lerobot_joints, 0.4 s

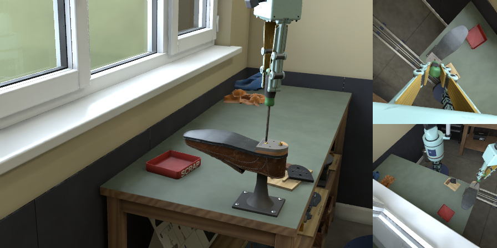R joints -45 38 88 0 54 -156, 629 591 1145, 0 -1 -100, 36 -93 1, 31. Torso joints 213. Base. Camera 692 1876 1429, 12 -94 -31, -99 -13 2
{"j1.pos": -44.7, "j2.pos": 38.1, "j3.pos": 87.9, "j4.pos": -0.3, "j5.pos": 54.3, "j6.pos": -156.0, "grip.pos": 17, "t1.pos": 212.7, "forward.pos": 0.0, "left.pos": 0.0, "turn_left.pos": 0.0}

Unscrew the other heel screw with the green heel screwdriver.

{"j1.pos": -44.7, "j2.pos": 38.1, "j3.pos": 87.9, "j4.pos": 0.0, "j5.pos": 54.4, "j6.pos": -118.8, "grip.pos": 0, "t1.pos": 212.8, "forward.pos": 0.0, "left.pos": 0.1, "turn_left.pos": 0.0}
